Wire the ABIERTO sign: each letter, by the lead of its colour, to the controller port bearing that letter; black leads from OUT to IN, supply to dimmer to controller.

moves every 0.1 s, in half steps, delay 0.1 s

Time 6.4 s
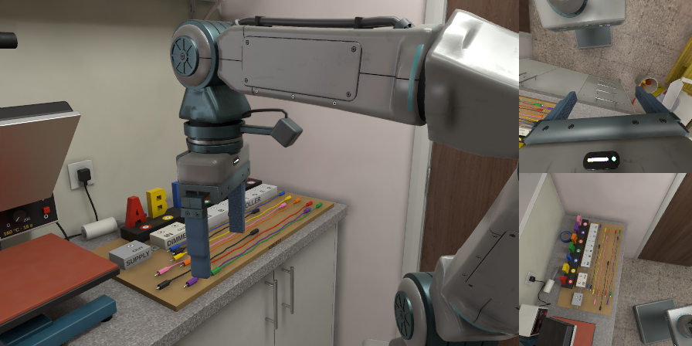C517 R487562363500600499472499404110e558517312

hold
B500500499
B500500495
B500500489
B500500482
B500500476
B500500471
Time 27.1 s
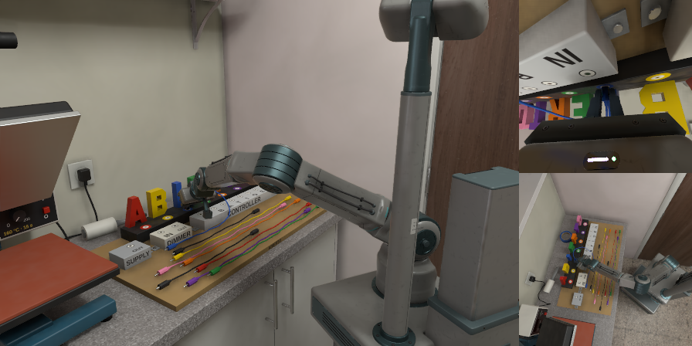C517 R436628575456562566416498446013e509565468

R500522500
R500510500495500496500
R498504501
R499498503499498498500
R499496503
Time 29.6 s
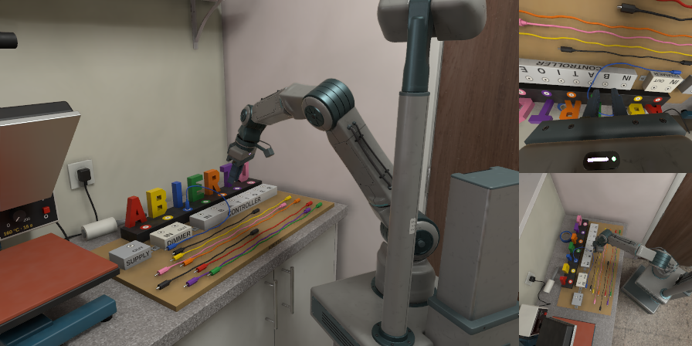C517 R478604568468594513461500408021e540532483

R560494539489462465503
R558498542493462463500
R556500543494460462500
R552502545497460463500
R552506550501462463500
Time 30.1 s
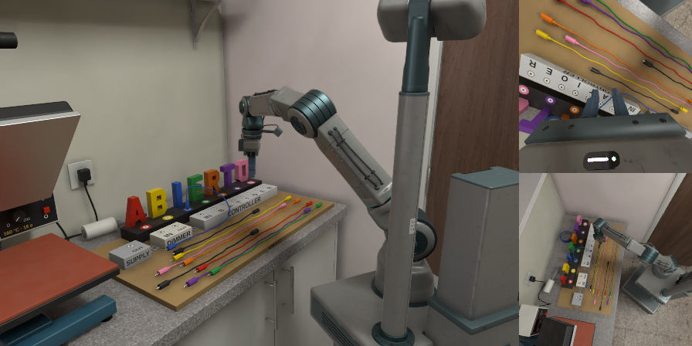C517 R493603579499600500497500400024e533539499

R551508548504462464500e481528532
R550512549506462463500e483524524
R548514550509462464500e482524514
R546518551511462465500
R544522552515462468500
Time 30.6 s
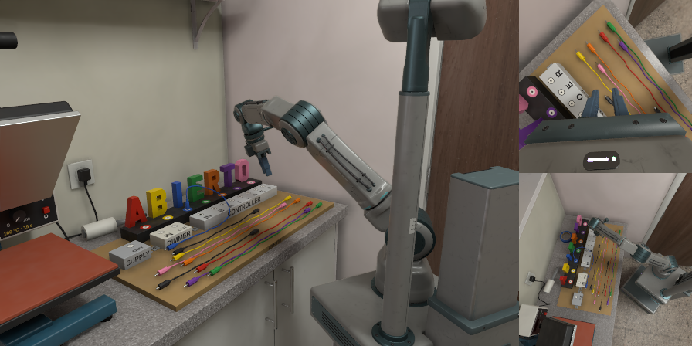C517 R507606593531595511533500406024e527547507

R543530554518462469500
R541536553519460468500
R540544552521462471503
R536554549523464475500
R529558544522468477500
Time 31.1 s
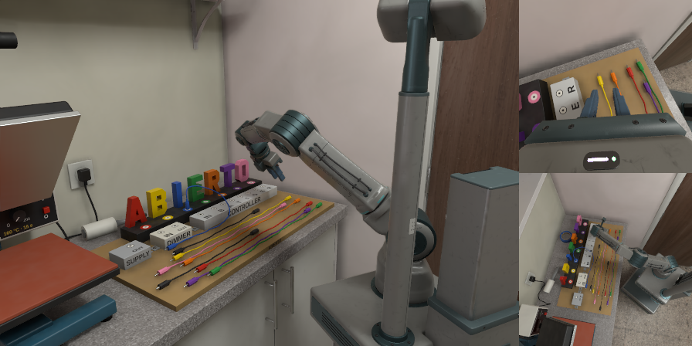C517 R517614606547581537562500421027e521552503

R521560537518474482500
R515554526514482488500
R511542517511488495500
R505526509505492497500
hold
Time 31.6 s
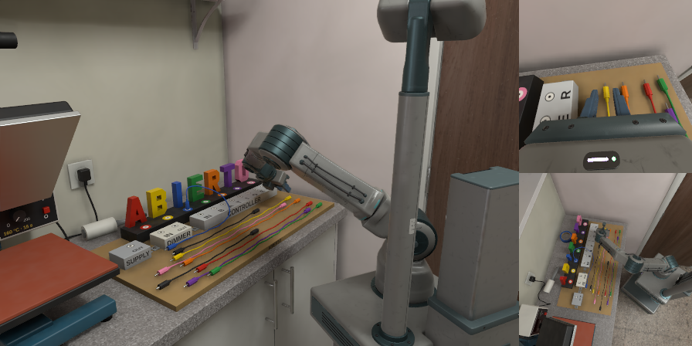C517 R523630615547566558577501437027e514560500

hold
hold
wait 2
R508504503512498514493
R517512507522498525500
R519522511523498527500
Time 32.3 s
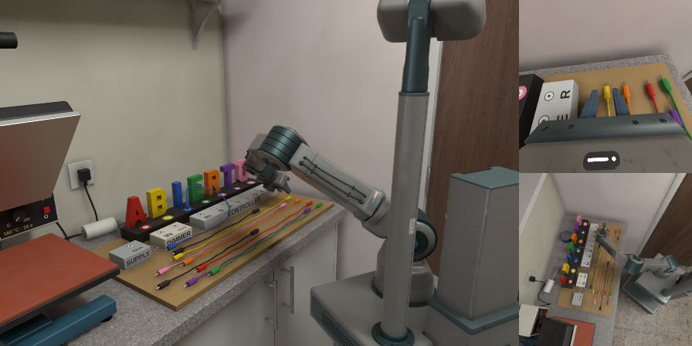C517 R524631615544566561578506438022e514560498

R512532514515498521500
R505530511508498512500
R501524506
R497514504
R499506503500500500480
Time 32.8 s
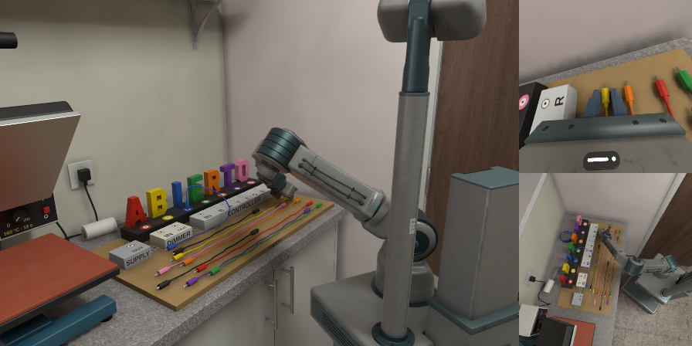C517 R527637618533563570576525441020e513562497

hold
hold
hold
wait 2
R504480495498504501500
R505456488494510501500
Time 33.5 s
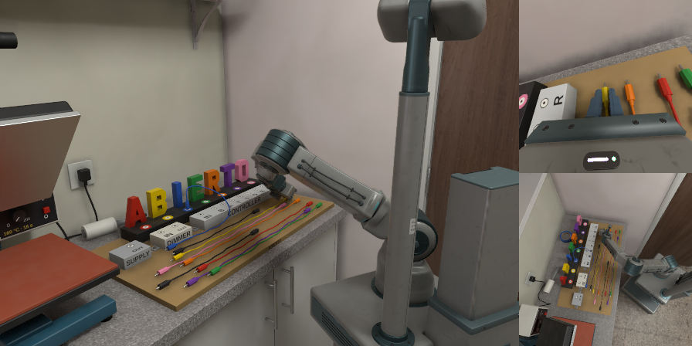C517 R526638618533563570576526441012e512562498

R500440482487522502500
R494442479481532503500
R495464485486524503500
R499488494
hold
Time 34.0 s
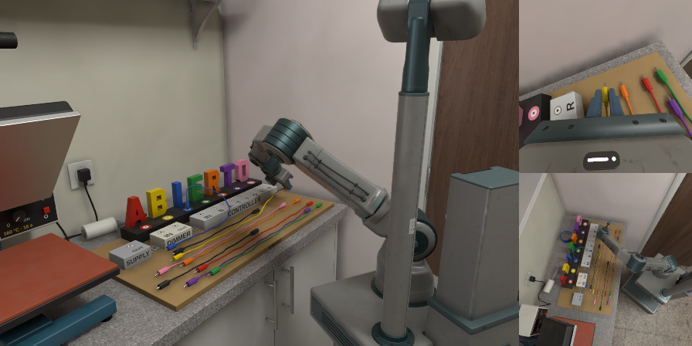C517 R526626614543571556564520425012e517556499

hold
R502478495498504501500
R503456487495512503500
R496450479488526506500
R486458473482536509500
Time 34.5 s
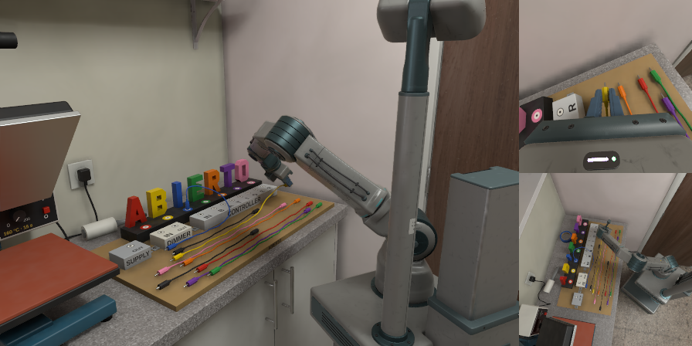C517 R526622613544572554561519423012e518554499

R477470469480542514500
R471480465480546519500
R465486462481548521500
R459490458483546524500
R454490449488544529500
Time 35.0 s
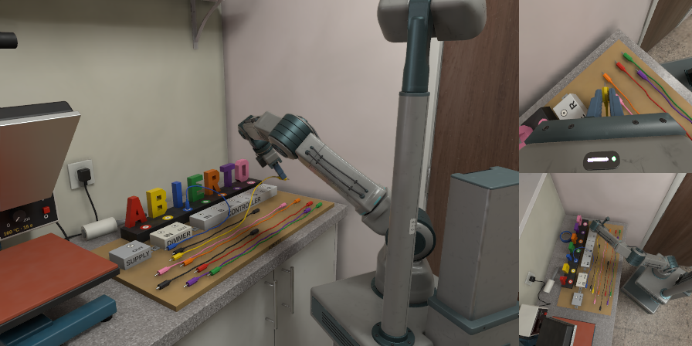C517 R519613604548586520524510403012e521555509

R449490445490544530500
R445490441494544532500
R440490439497542533500
R437486433501540533500e516462461
R434488433505538531500e517460446
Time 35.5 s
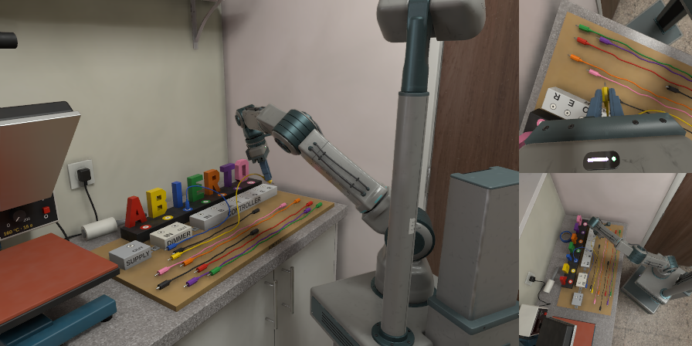C517 R507610591528596499486503401012e524551508

R429488431509538531500e516462435
R427486432511536530500
R425484433513534529500
R422484434515534529500
R417484434518534527500
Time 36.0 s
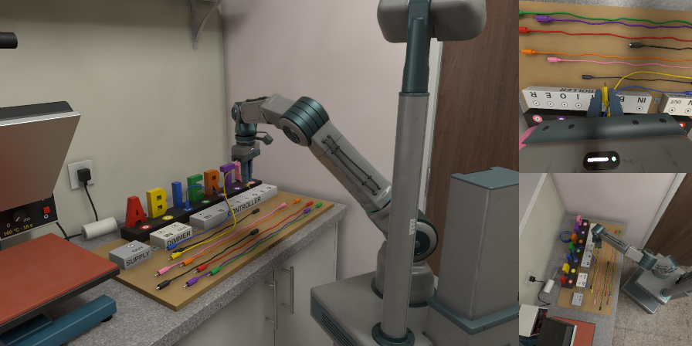C517 R486606570496600502449500414012e528542490

R415484438520532526500
R409484445523530527500
R405484454523530524500
R399484464524528521500
R392484477526526520500
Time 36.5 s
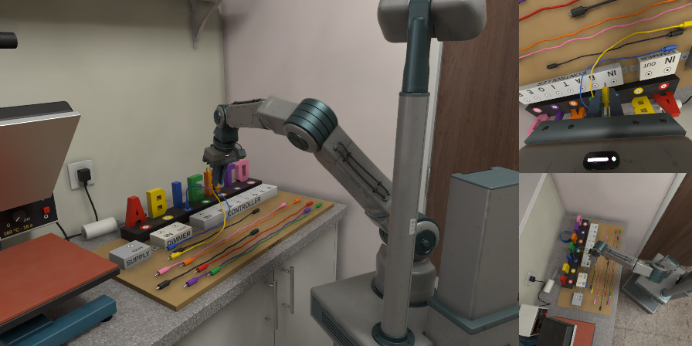C517 R465602556478595522427499431012e528542469

R387490495526524520500
R384498510525520519500
R391520524523516515500
R405544530519510511500
R436566524513506507500
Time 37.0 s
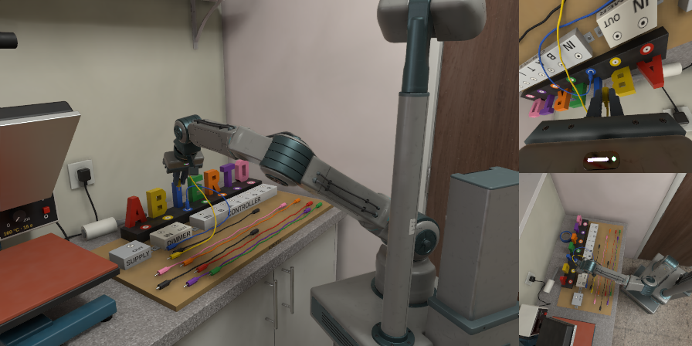C517 R432601554470581550413499451012e513561463

R467580515507502505500
R490574507
R499562503
R501544502
R503528501
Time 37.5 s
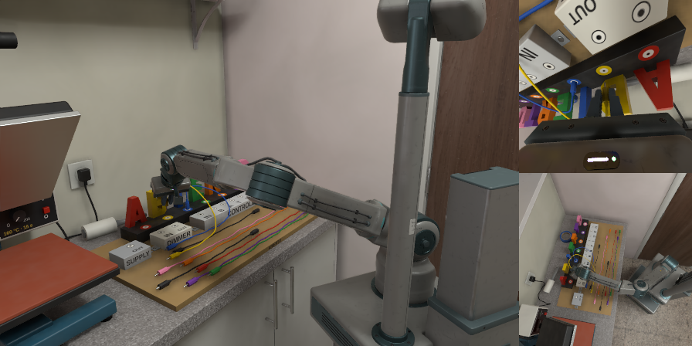C517 R423620557469576556412498453012e506574464

R503512501
hold
hold
hold
hold
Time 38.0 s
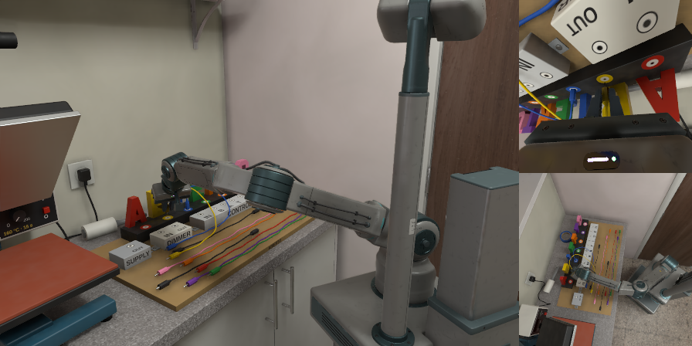C517 R423623557469577556412498453012e505576464

R501502497
R500504496499502498500
R501508497
R502510499500500500500
R502514499
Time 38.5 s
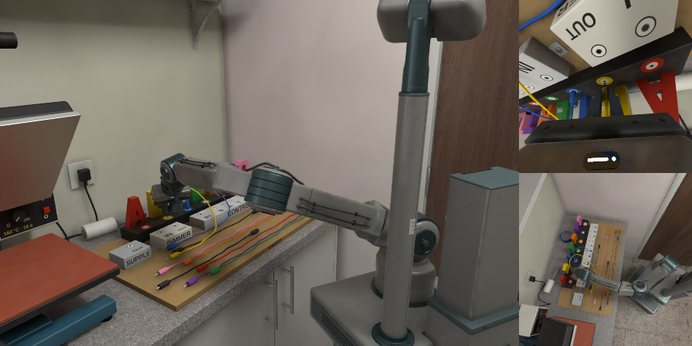C517 R423625557470577556411499454012e505577463

R500514500
R500512500
hold
hold
R500516500
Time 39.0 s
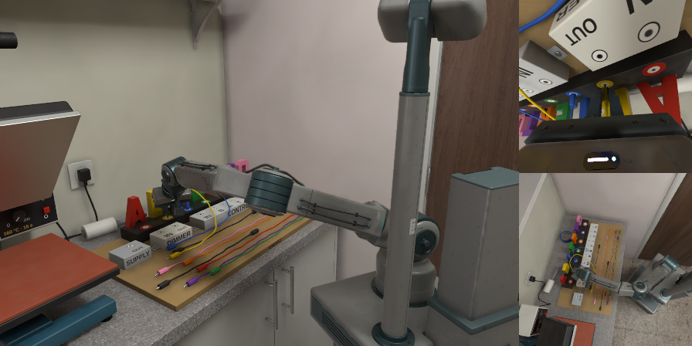C517 R423626557469576557411499454012e505577463

R500522500496500497500
R500528500
R500534500494500496500
R499538498
R501534497493500495500
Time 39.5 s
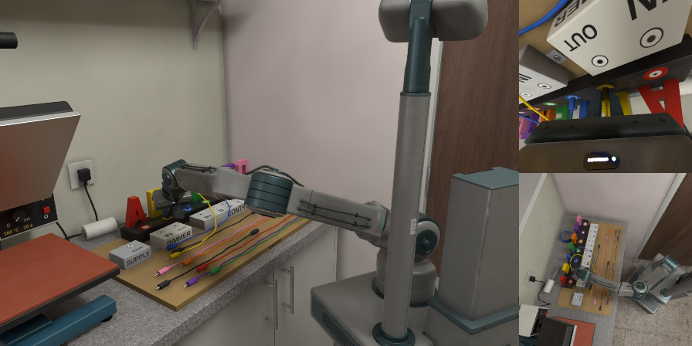C517 R423629557469577556412498453012e504578463

hold
R502532499
R500522500495500496500
R500510500496502497500
R500502500
R500496500499500498500
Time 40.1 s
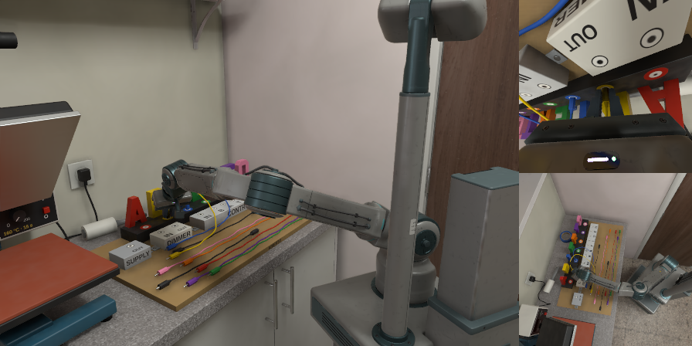C517 R423629557469577556411499454012e504578463

hold
hold
R500496500500500500510
R500496500500500500508
hold
hold
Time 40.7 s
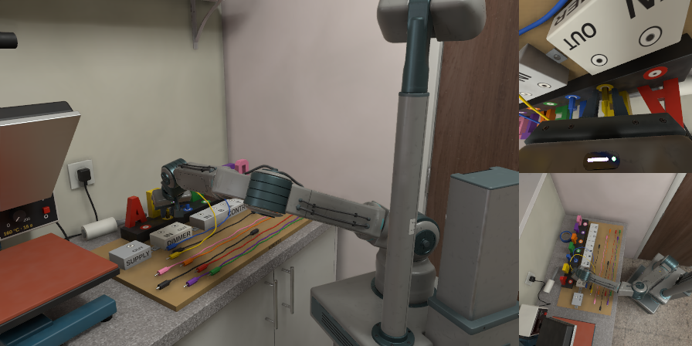C517 R423628557470577556411499454020e505578463

R501496497
R509480487
R520460469
R533442450495504498500
R543434435488508495500
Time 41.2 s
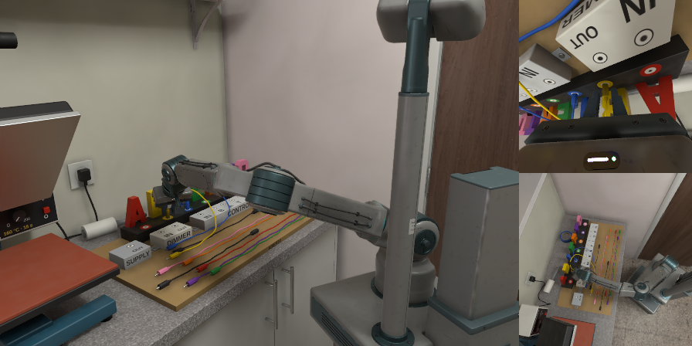C517 R425624554470577556411499453020e506575460

R552436426482514491500
R557442422476520488500
R552450422469526487500
R545462425462528488500
R536472430458530488500
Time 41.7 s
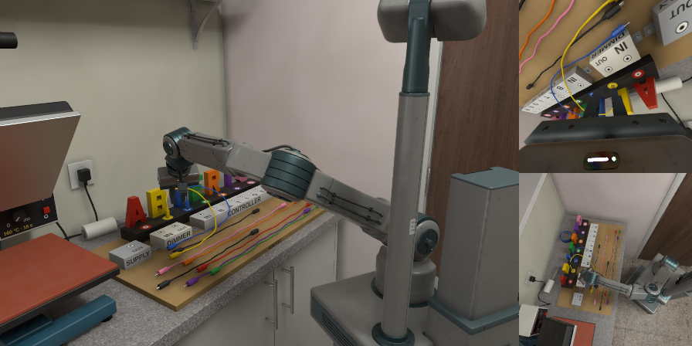C517 R438608534483588544406499467020e515563452

R529480434456532489500
R518486439455532491500
R511492443454532494503
R507496447453532497500
R502502447453532501500
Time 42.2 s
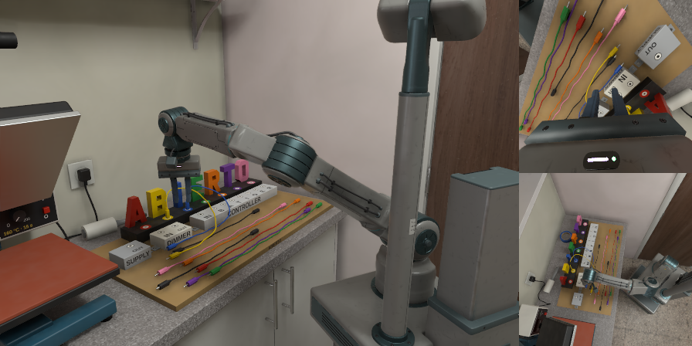C517 R444602516499600508400499495023e516558460

R497506450454532503500
R493510452454532506500
R491518455455532509500
R491524455456532511503
R489532456456530516500
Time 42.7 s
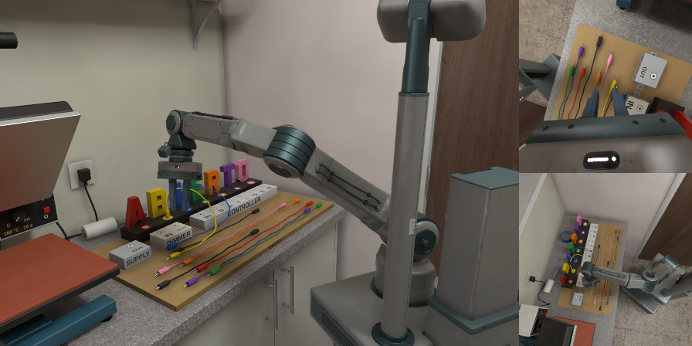C517 R443604504493595471402500522023e517555466

R486542460457530517500
R484554463462530517500
R483564466466528517500
R486568473472522516500e497502499
R491564482480516514500
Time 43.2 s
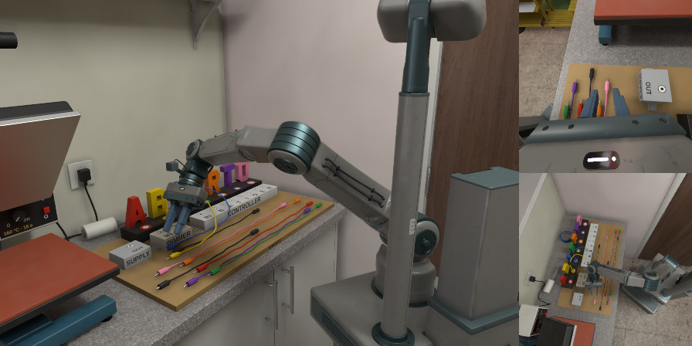C517 R440615493468576443413500549026e519553465

R493550490489510510500
R495538494494506505500
R498520496
hold
hold
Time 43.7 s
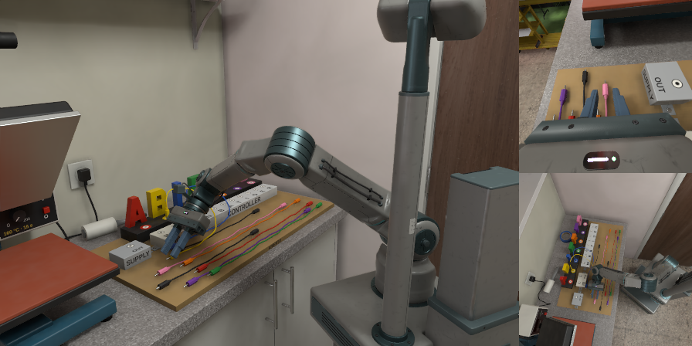C517 R437629489454563438419500559026e516555465

hold
hold
R491506487500500500493
R483514475499502498500
R484528472
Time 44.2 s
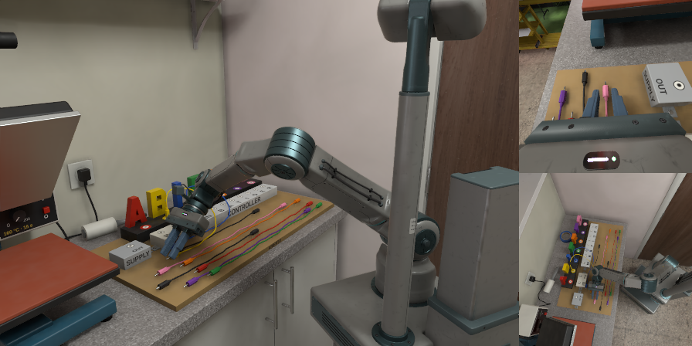C517 R436630487455563437419500559019e516556464

R489534483
R495532491
R498524496
R499512498
R500506500
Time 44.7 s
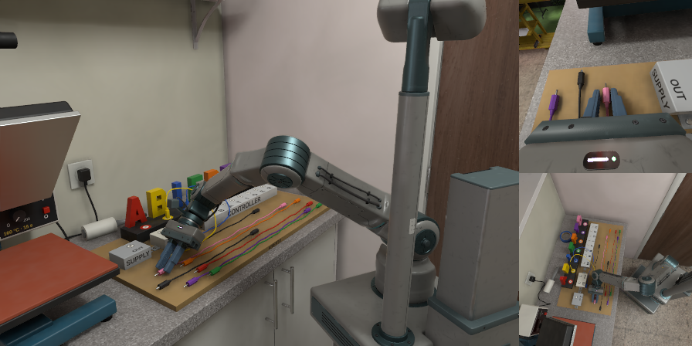C517 R434637484455564438420501559019e514560462

hold
hold
R501498502502500499481
hold
hold
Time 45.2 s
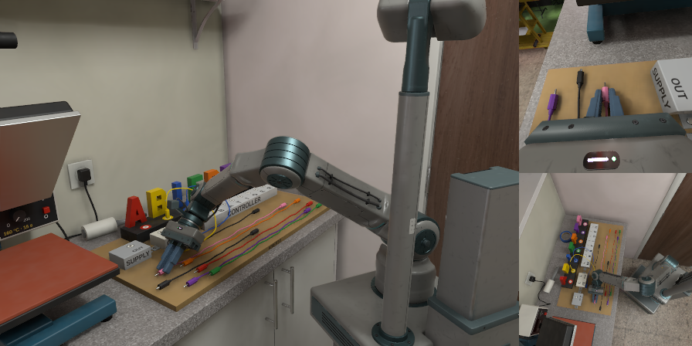C517 R434638484455564438420501559012e514560462

R500500500
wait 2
R504476503502496499500
R505452506504490498500
R514436518509476495500
R523434531516464492500
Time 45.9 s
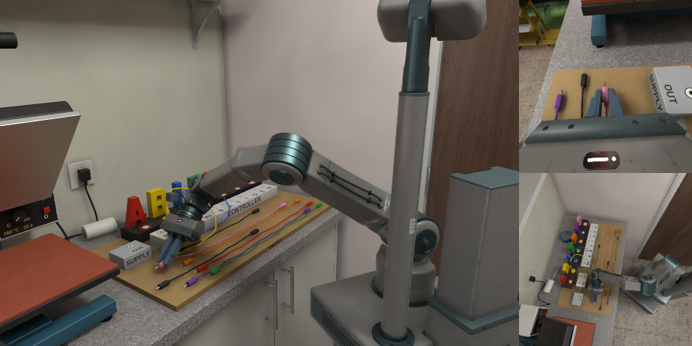C517 R434633484457565438418500557012e515558463

R533444546521458489500
R541454553523456488500
R543462561525456492500
R546468569524456494500
R551472573525458496500
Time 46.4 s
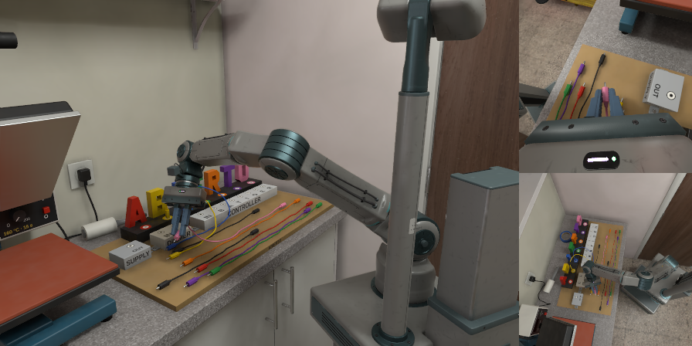C517 R444618498489581443402499518012e514558471

R552474579528460497500
R554476585527462500500
R556478588526464502500
R558482592527466504500
R559484593527468504500
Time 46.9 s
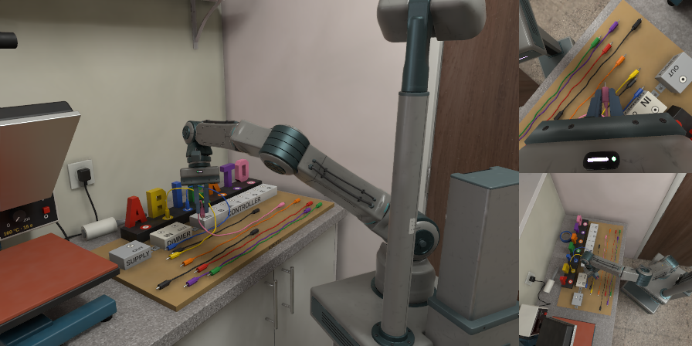C517 R459612521506593464402499482012e514556476

R558484596526470507500
R557484599524472508500e522474511
R557484599525472510500
R555486600523474511500
R555486600524474512500
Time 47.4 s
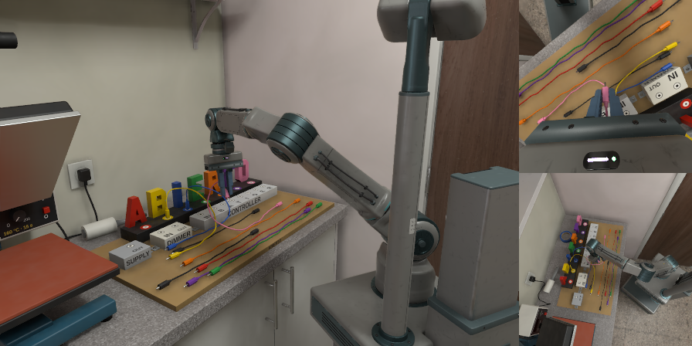C517 R474608548504599489410499456012e519550479

R554486602522474513500
R553486603522476513500
R549488605522476516500
R547488606520476517500
R547486606520478517500
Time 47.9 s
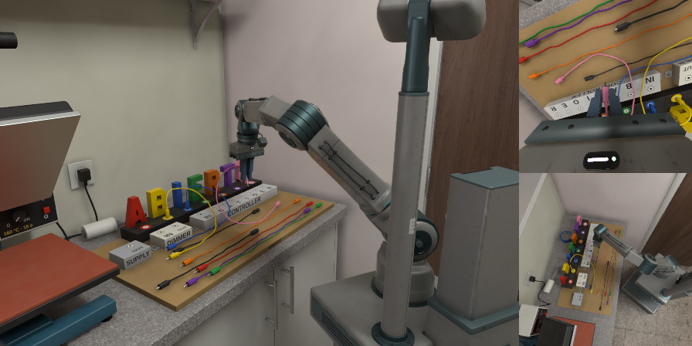C517 R487605573493599507422499438012e525544487

R542488609520478517500
R536488610519478520500
R530486612517478520500
R524486613518480522500
R512488615518482522500
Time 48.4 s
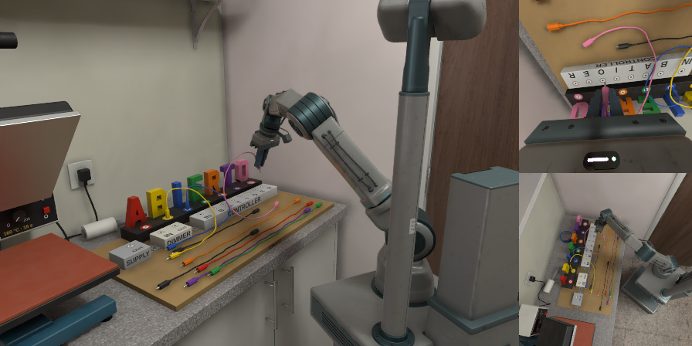C517 R498600606471593522438499421012e532541505

R499488617516482523500
R483492616515482524500e512552599
R472502613515484524500e501574598
R460526601514488522500e495584592
R456548585510490520500e496586581
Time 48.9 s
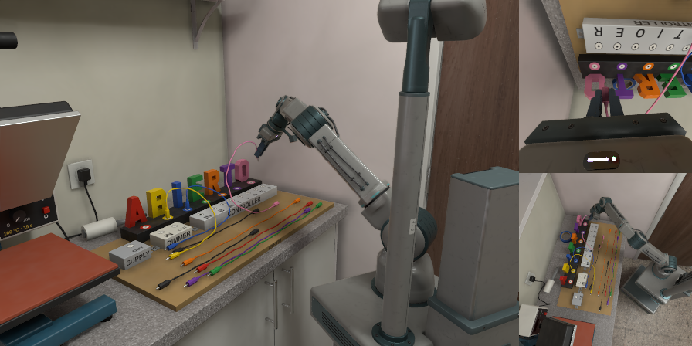C517 R496599637449581528451500413012e537553530

R466568558506494512500
R481580528504498507500
R490574507e476540506
R494560501
R497544499
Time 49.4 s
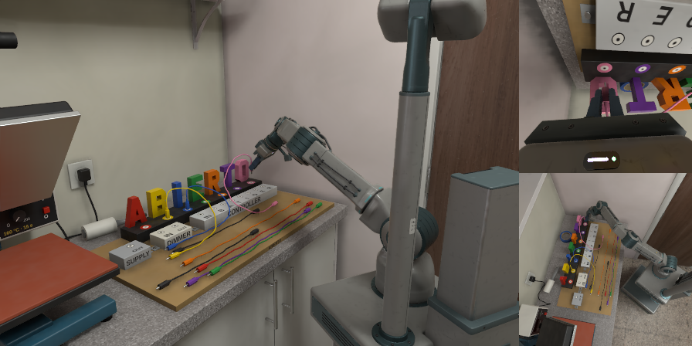C517 R490617648441575530454500411012e534569543

R499526498
R499512498
hold
hold
hold
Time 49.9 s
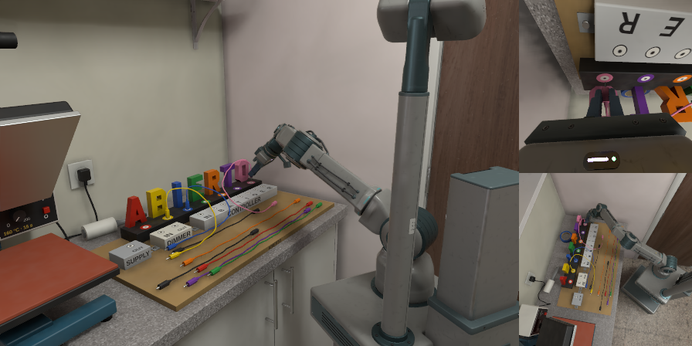C517 R490622648442575530454499411012e532572543

hold
hold
hold
R500504500499498503500
R500510500
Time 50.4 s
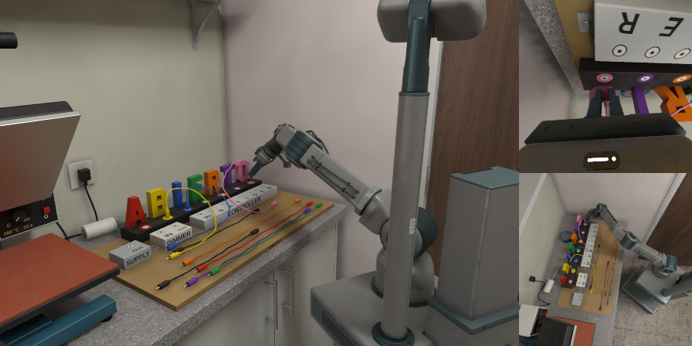C517 R490622648442575530454499411012e532572543

R501512502
R500512500
R502514499
R502516499
hold
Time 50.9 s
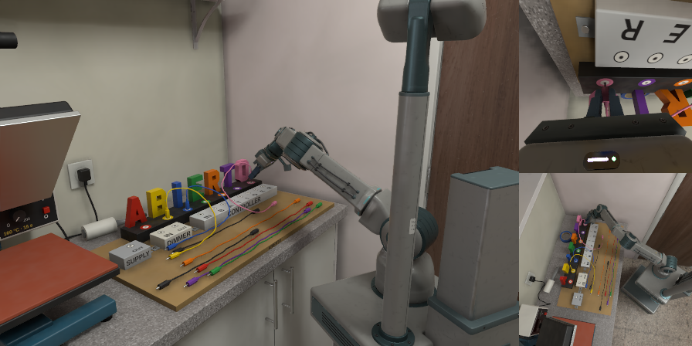C517 R490625648440575529455499411012e532573543

hold
hold
R500498500495500491500
R500488500494500488500
R502486499495500491500
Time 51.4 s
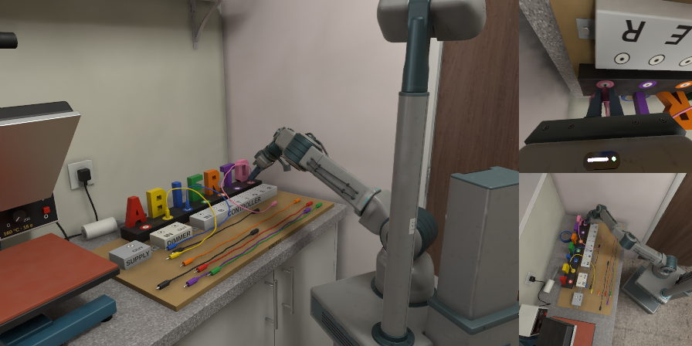C517 R489626648443577528455499411012e532574544

R504490498
R504500498
R502508499
R500512500
R500518500
